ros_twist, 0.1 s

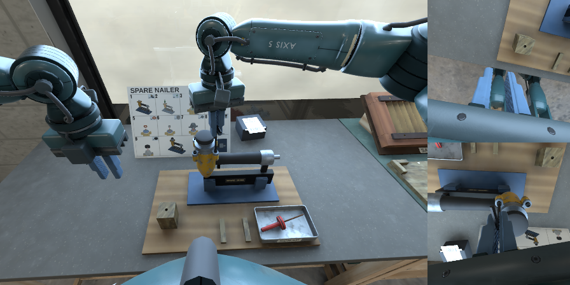R 468 -29 309, -1 0 -100, -27 96 0, 4. L 365 201 288, 1 -1 -100, -1 -100 1, 19. Base. Head -3 42. Camera 112 -5 592, 74 -4 -67, -5 -100 0

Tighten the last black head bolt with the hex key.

right_twist: {linear: {x: -0.002, y: 0.005, z: 0.000}, angular: {x: 0.00, y: 0.01, z: -2.02}}
right_gripper: {position: 0.000}
left_twist: {linear: {x: 0.000, y: 0.000, z: 0.000}, angular: {x: 0.00, y: 0.00, z: 0.00}}
left_gripper: {position: 0.019}
cmd_vel: {linear: {x: 0.000, y: 0.000}, angular: {z: 0.00}}
head: {pan: 0.00, tilt: 0.00}
